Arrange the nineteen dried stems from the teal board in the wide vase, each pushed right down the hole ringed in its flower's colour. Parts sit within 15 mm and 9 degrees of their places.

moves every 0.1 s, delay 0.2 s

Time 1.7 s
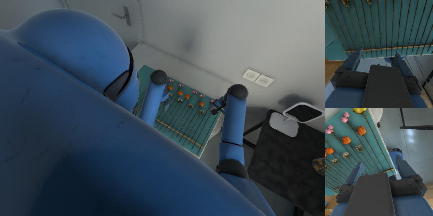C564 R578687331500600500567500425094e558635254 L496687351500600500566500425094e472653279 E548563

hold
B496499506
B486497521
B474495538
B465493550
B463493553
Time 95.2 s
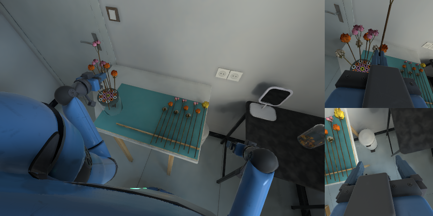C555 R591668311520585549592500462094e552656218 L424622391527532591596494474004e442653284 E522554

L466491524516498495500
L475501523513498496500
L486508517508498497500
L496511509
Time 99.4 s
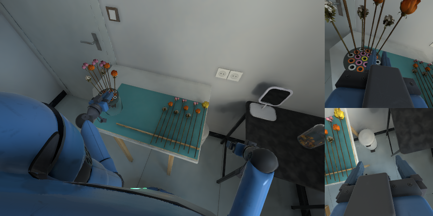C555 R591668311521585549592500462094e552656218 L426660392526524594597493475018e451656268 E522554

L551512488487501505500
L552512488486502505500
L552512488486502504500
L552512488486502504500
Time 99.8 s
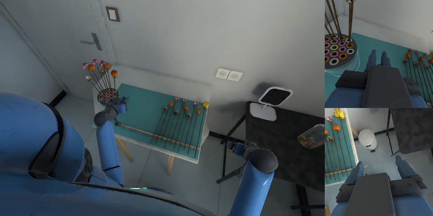C555 R591668311521585549592500462094e552656218 L450666386525544586597495474018e455656259 E522554

L552512488486502505500
L551512488486501505500
L551512488486501504500
L552512488486502504500
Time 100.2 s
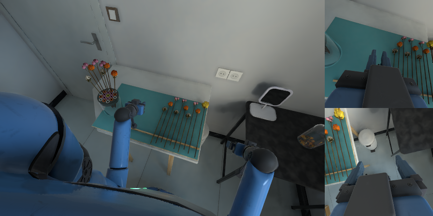C555 R591668311521585549592500462094e552656218 L473671380523563574596497473018e454656260 E522554

L552512488487502504500
L551512488486501504500
L551511488486501504500
L552511487486502504500
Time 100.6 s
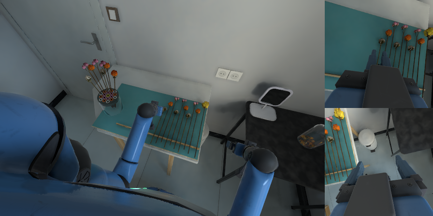C555 R591668311521585549592500462094e552656218 L496677375519578560596498472018e457656269 E522554

L552511487486502505500
L551511487487502505500
L551511488487501504500
L551511488486501504500
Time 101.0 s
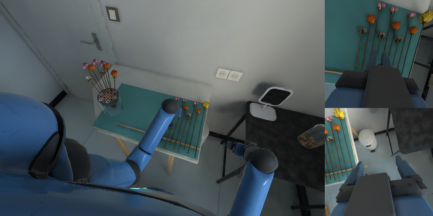C555 R591668311521585549592500462094e552656218 L520682369513590541596499471018e468653283 E522554

L551512487486502504500
L551513487486501504500
L548514489487501504500
L539514491488501503500
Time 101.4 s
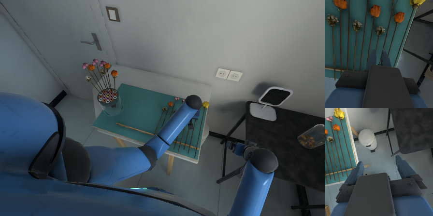C555 R591668311521585549592500462094e552656218 L543688363507597522595500469018e484645294 E522554

L528515493490501502500
L515515496494501501500
L504514498
L499508500
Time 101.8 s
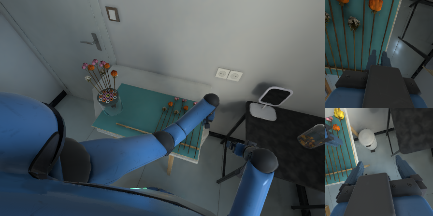C555 R591668311521585549592500462094e551656218 L560694359501600503595501468018e500632304 E522554

hold
hold
hold
L500508500
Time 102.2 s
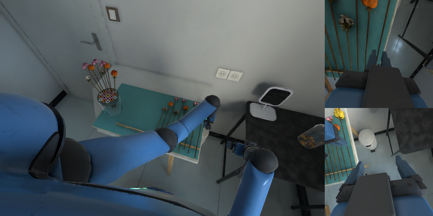C555 R591668311521585549592500462094e552656218 L561698359501600502595500468018e502630305 E522554

L500516500
L500518500
L500515500
L500508500
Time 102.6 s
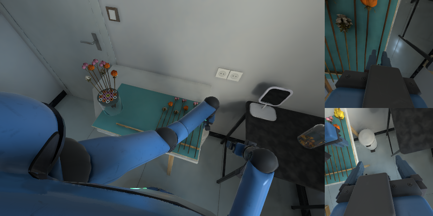C555 R591668311521585549592500462094e552656218 L561702359500600501595500468018e502630306 E522554

hold
hold
L499499500500500500482
hold
L500500500
